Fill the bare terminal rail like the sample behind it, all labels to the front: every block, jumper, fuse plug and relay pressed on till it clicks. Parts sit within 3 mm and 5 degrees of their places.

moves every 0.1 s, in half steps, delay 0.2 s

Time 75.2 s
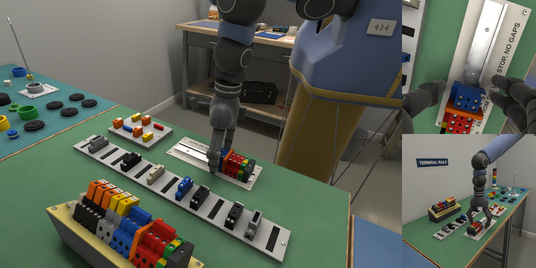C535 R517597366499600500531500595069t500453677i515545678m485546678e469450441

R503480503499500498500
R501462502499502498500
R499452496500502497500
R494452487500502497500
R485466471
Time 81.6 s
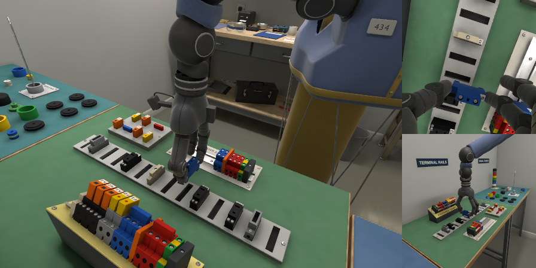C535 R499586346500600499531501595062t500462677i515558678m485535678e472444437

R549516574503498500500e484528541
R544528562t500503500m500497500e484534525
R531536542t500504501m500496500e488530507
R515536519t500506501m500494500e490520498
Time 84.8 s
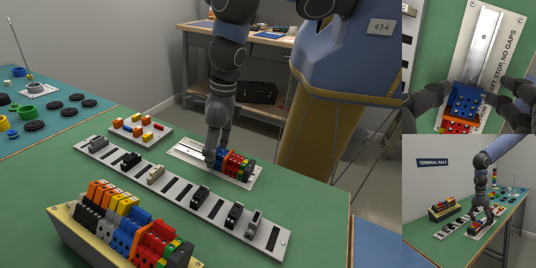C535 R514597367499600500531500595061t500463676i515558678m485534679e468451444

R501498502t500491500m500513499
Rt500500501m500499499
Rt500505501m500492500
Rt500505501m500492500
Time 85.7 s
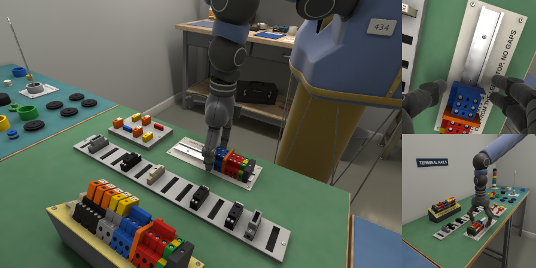C535 R514597367499600500531500595069t500454677i515545678m485545678e468451444

R499452496500502497500
R492454491500502497500
R486468473
R480486459
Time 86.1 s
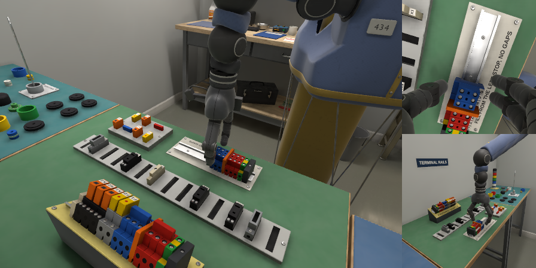C535 R514591367500600500532500595067t500455677i515544678m485545678e468450448

R479498461t500499500
R483504470
R493510488
R500514497
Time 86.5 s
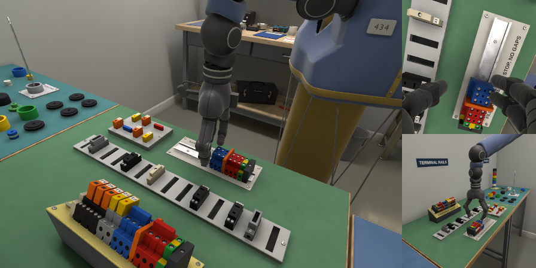C535 R510587359501600500532500595067t500455677i515544678m485545678e470446444

R504518502
R501522502
R503524500
R503526500
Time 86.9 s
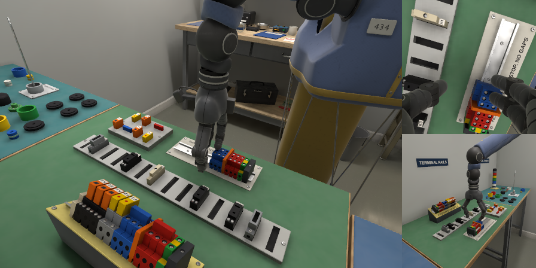C535 R509589358501600501532499595068t500454677i515544678m485545677e470446441

Rm500499504
R501524502m500499505
hold
Rm500498506
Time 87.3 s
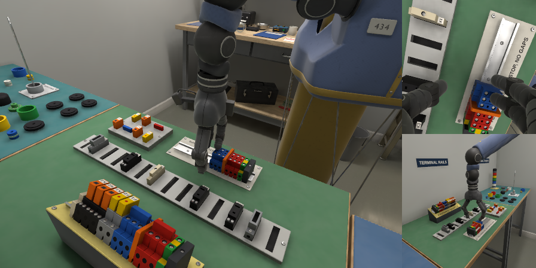C535 R509590358503600503532496595068t500454677i515544678m485545675e471446439

R504516502t500498500i500502500m500500506
R504484499
R510452490m500501505e500492528
R524440463m500501501e512474496
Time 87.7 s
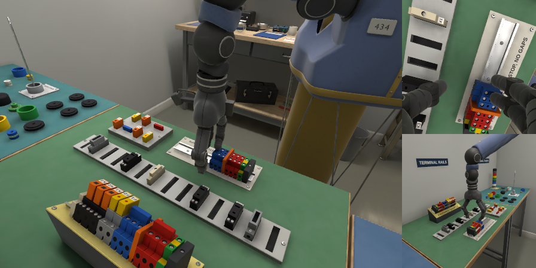C535 R509589357503600504532495595069t500454677i515544678m485545677e471446439

R539446433m500500498e527462445
R548470416m500500497
R550488406
R547500406
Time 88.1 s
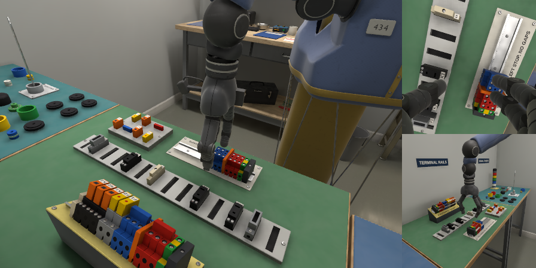C535 R513580349501600500532499595071t500452677i515546678m485546681e474440435

R547504408m500500499
R546514414
R544524421
R529536446
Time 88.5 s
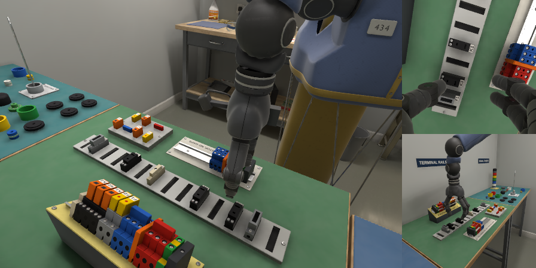C535 R523579329500600501532499595071t500452677i515546678m485546679e484434413

R514538473e500534462
R505524493e488526489
hold
hold
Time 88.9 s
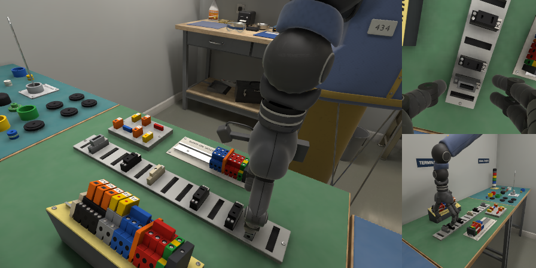C535 R529587317500600501532499595071t500452677i515546678m485546678e490437398

hold
R503518500
R501540502
R501546502
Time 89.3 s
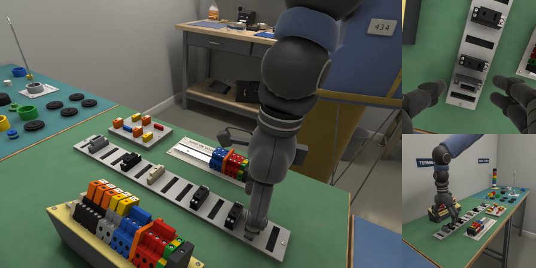C535 R529588317500600500532500595071t500452677i515546678m485546678e490438397

R501536502
R501518502
hold
hold
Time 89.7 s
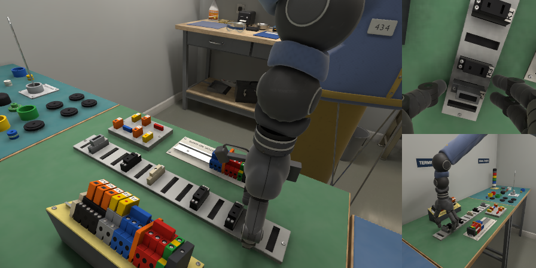C535 R529596317500600500532500595071t500452677i515546678m485546678e490442393

hold
R503498500t500512500i500513500m500489500
Rm500487500
Rt500510500m500488500
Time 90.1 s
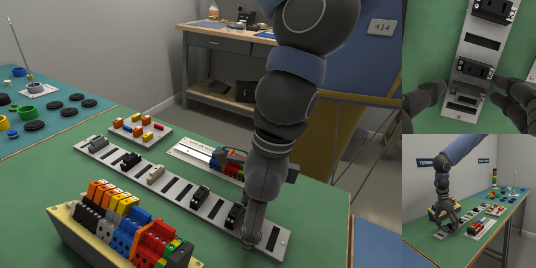C535 R529597317500600500532500595071t500452677i515546678m485546678e489443393

hold
Rt500503500i500501500m500493500
Rt500505499m500490499
Rt500507499m500488499
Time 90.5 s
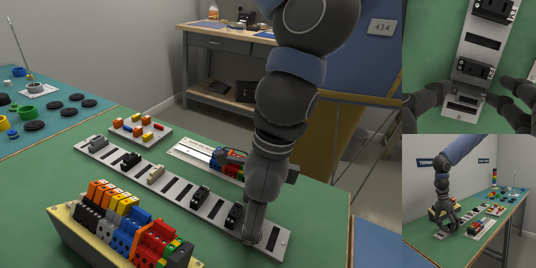C535 R529597317500600500532500595062t500462677i515558678m485535679e489443393

Rt500509498m500486497
Rt500511498m500485497
Rt500513497m500484495
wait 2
R503476503
R502452506
R498426514
R493412529500498500500e491464556
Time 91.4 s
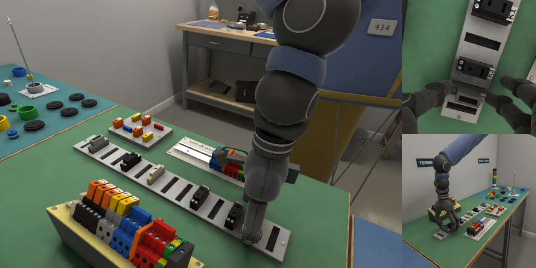C535 R529596317500600500532500595061t500463677i515558678m485534678e489442394

R484414554e479470579
R475432574e471480592
R470454591501500502500e465494600
R468472597
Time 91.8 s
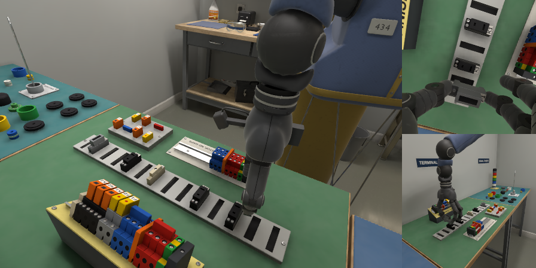C535 R527580323500600499531500595061t500463677i515558678m485535678e487434407

R466486602
R466494604
R464498606
R466502604
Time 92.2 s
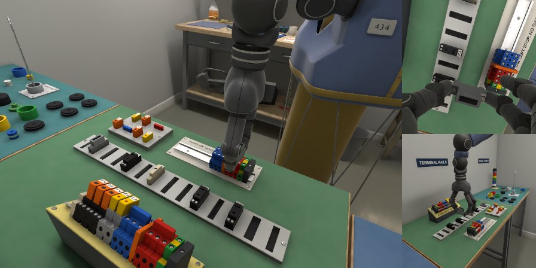C535 R520573343500600499531501595061t500463677i515558678m485535678e478434430

R470516593
R474536577e469566573
R486566547503498503500e474562526
R496588521
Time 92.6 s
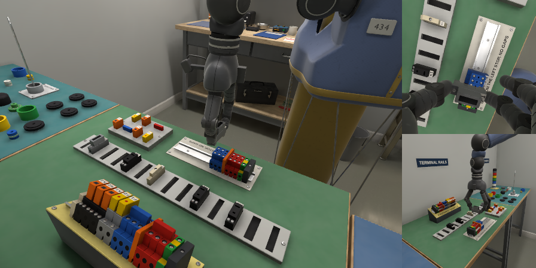C535 R512574364501600499531501595061t500463677i515558678m485535678e470444455

R502580506
R503560503
R503528503500500500500
R503506503
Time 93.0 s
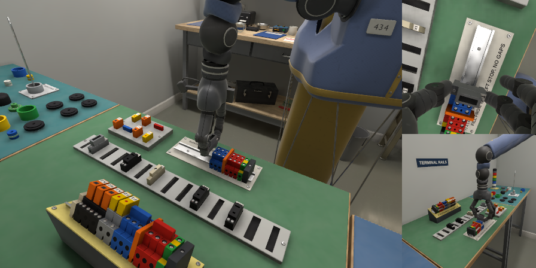C535 R510590370500600500530500595061t500463677i515558678m485535678e466453454

hold
hold
hold
hold
